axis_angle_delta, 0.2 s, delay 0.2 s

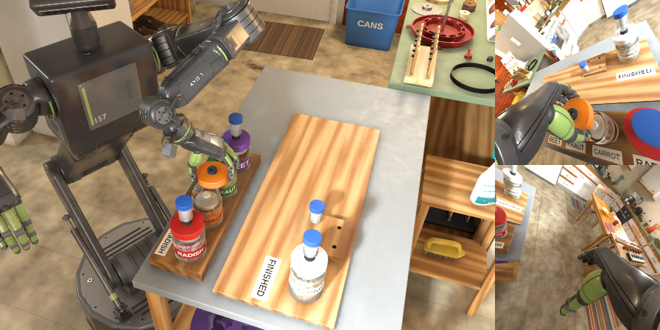R 359 -353 280, 0 0 -100, 100 0 0, 96, tips 15 -12 123, 21 106 124, 4 106 125, -13 107 122, -28 104 102. L 421 68 183, 1 1 -100, -53 -85 -1, 71, tips 15 -5 125, 21 -89 126, 4 -93 125, -13 -90 122, -28 -88 109. Base. Camera 1112 -414 991, -56 48 -68, 65 76 0

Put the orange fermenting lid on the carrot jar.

right position: 0.0 0.1 0.0
left position: -0.5 -1.7 -1.3; rotation: -0.30 0.37 0.88 1.5; gripper: 5.5; thumb: 0.1 -2.5 -0.2; index: -0.1 1.2 0.0; middle: 0.0 1.1 -0.1; ring: 0.1 0.4 0.0; little: 0.0 0.0 0.0
